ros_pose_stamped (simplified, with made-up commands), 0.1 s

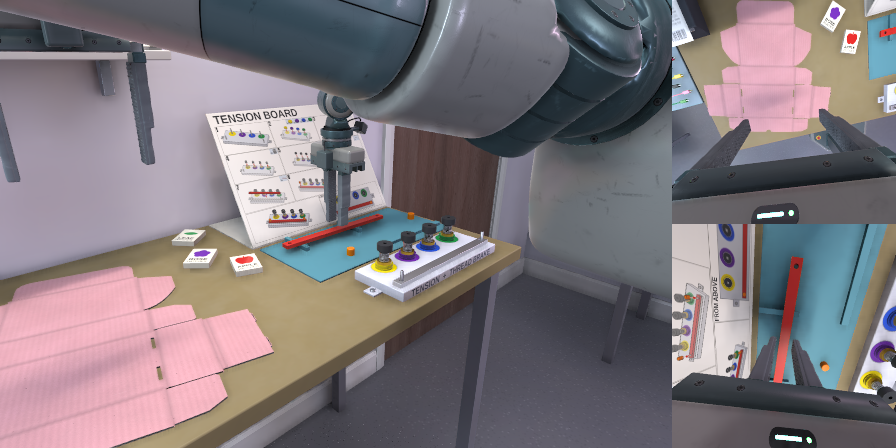R 646 -25 43, 0 0 -100, -100 -8 0, 29. L 471 473 271, 0 0 -100, 0 -100 0, 128. Base. Camera -106 539 380, 75 -56 -35, -60 -80 0
right_pose: {position: {x: 0.6458, y: -0.0251, z: 0.0427}, orientation: {x: 0.734, y: -0.679, z: 0.001, w: 0.000}}
right_gripper: {position: 0.0293}
left_pose: {position: {x: 0.4708, y: 0.4734, z: 0.2708}, orientation: {x: 1.000, y: 0.000, z: -0.001, w: 0.001}}
left_gripper: {position: 0.1280}
base: {forward: 0.0000, left: 0.0000, turn_left: 0.000}

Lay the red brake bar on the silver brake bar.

right_pose: {position: {x: 0.6456, y: -0.0249, z: 0.0387}, orientation: {x: 0.734, y: -0.679, z: 0.002, w: 0.000}}
left_pose: {position: {x: 0.4708, y: 0.4733, z: 0.2707}, orientation: {x: 1.000, y: 0.000, z: 0.000, w: 0.000}}
base: {forward: 0.0000, left: 0.0001, turn_left: 0.000}
